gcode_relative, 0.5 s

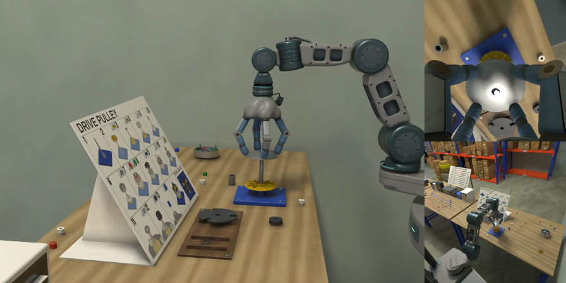R 601 3 149, 0 0 -100, -38 93 0, 76, tips 0 -48 157, 49 0 157, 0 47 157, -46 0 157. Base. Camera 362 1422 473, 26 -94 -21, -96 -27 1

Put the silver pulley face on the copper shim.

G91 G1 X-0.1 Y0.2 Z-13.0 A0.0 B0.0 C0.0 S61.0
